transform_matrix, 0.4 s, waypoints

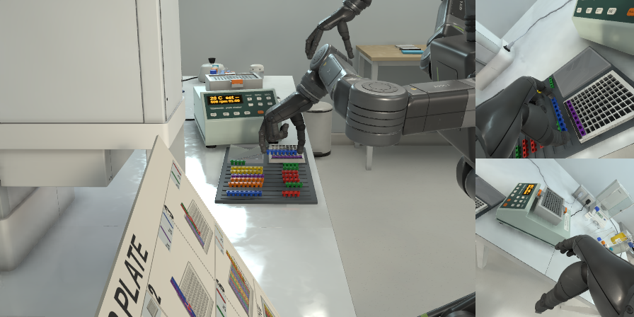R 344 -343 1060, 0 0 -100, 100 0 0, 96, tips 15 -12 123, 21 106 124, 4 106 125, -13 107 122, -28 104 102. L 496 56 899, 0 -1 -100, -100 1 0, 46, tips 14 -5 125, 15 -87 125, 6 -44 69, -10 -40 61, -22 -40 55. Base. Camera 538 1297 1280, 5 -95 -31, -100 -4 -1
right matrix: 0.000 1.000 -0.001 0.344 1.000 0.000 0.001 -0.343 0.001 -0.001 -1.000 1.060; gripper: 0.096; thumb: 0.015 -0.012 0.123; index: 0.021 0.106 0.124; middle: 0.004 0.106 0.125; ring: -0.013 0.107 0.122; little: -0.028 0.104 0.102
left matrix: -0.007 -1.000 0.002 0.496 -1.000 0.007 -0.006 0.056 0.006 -0.002 -1.000 0.899; gripper: 0.046; thumb: 0.014 -0.005 0.125; index: 0.015 -0.087 0.125; middle: 0.006 -0.044 0.069; ring: -0.010 -0.040 0.061; little: -0.022 -0.040 0.055
base: 0.000 0.000 0.000

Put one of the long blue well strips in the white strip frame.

right matrix: 0.000 1.000 0.000 0.344 1.000 0.000 0.001 -0.344 0.001 0.000 -1.000 1.059
left matrix: -0.017 -1.000 -0.005 0.481 -1.000 0.017 -0.003 0.024 0.003 0.005 -1.000 0.890; gripper: 0.031; thumb: 0.016 -0.011 0.125; index: 0.016 -0.082 0.125; middle: 0.006 -0.044 0.068; ring: -0.010 -0.041 0.061; little: -0.021 -0.040 0.055
